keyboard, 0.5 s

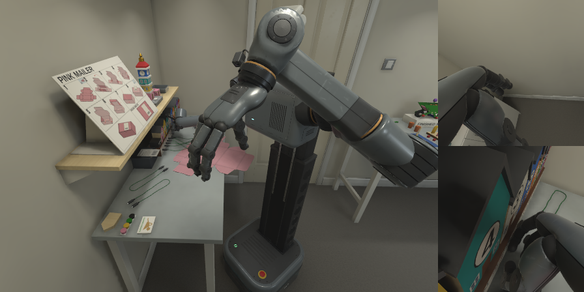R -342 715 1401, -38 92 -7, -2 7 100, 5, tips 18 31 108, 25 61 108, 6 44 74, -13 40 67. L 4 220 342, 0 100 0, 79 0 61, 96, tips 17 13 122, 29 -106 123, 6 -107 125, -18 -107 121. Base. Camera 743, 0 51 86, 100 0 0

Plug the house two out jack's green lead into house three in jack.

R> d4 r8 z4 thumb -1 0 0 index 0 2 0 middle 0 0 1
